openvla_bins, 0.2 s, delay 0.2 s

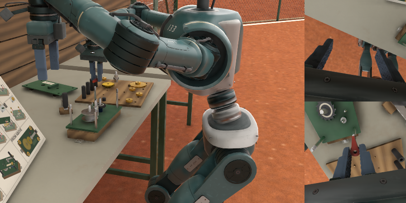R -217 -92 1406, -1 93 36, -95 -13 30, 17. L -252 -78 877, -2 94 35, 6 -35 93, 80. Base. Camera 559, 2 -94 -35

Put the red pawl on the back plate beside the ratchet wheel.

129 143 120 129 112 122 0 128 128 128 128 128 128 185 128 128 128
